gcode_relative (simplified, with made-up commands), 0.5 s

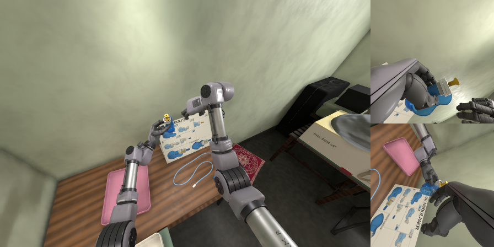R 720 -171 437, 51 -14 -85, 10 99 -11, 56, tips 15 11 125, 24 82 125, 5 82 125, -11 40 66, -27 38 59. L 752 -25 379, 18 -91 37, -98 -19 -1, 22, tips 9 -24 124, 22 -61 124, 5 -62 124, -12 -44 56, -28 -40 51. Base. Head -13 44. Camera 240 -18 866, 70 -16 -70, -22 -98 0

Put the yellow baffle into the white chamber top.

T1 G91 G1 X-21.7 Y-86.5 Z-107.5 A2.8 B2.5 C-20.7 S56.4
T2 G91 G1 X-21.5 Y-34.0 Z25.6 A2.1 B2.6 C-11.2 S6.6
T2 M100 (thumb) -1.1 -1.2 -0.4
